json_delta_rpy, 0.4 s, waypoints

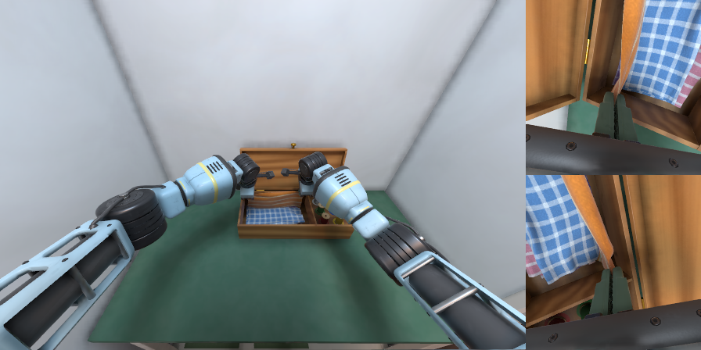R 656 -166 127, 36 -1 -93, 93 -1 36, 2. L 640 54 128, 37 0 -93, -93 1 -37, 2. Base. Head 0 38. Camera 109 0 648, 79 0 -62, 0 -100 0

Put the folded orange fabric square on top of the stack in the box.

{"right": {"position": {"x": -41.1, "y": 0.1, "z": -36.4}, "rotation": {"roll": 0.0, "pitch": 5.3, "yaw": -0.1}, "grip": 0.01}, "left": {"position": {"x": -35.7, "y": 0.3, "z": -33.6}, "rotation": {"roll": 0.0, "pitch": 5.0, "yaw": 0.0}, "grip": 0.00}, "head": {"pan": -0.1, "tilt": 0.0}}
